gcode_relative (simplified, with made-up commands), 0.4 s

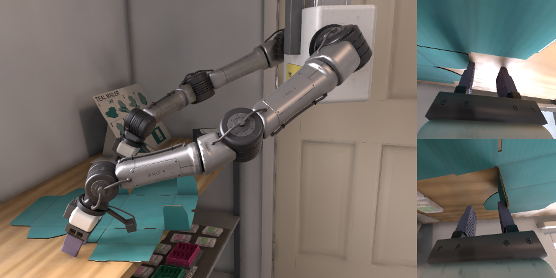R 668 26 72, 46 -9 -89, 20 98 0, 44. L 738 377 19, 46 -9 -88, 19 98 0, 44. Base. Camera 518 1241 483, -11 -96 -26, -99 12 -2

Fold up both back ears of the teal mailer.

T1 G91 G1 X7.3 Y35.8 Z-21.7 A0.0 B-0.1 C0.1 S44.3
T2 G91 G1 X-0.6 Y-0.1 Z0.0 A0.0 B0.0 C0.0 S44.3
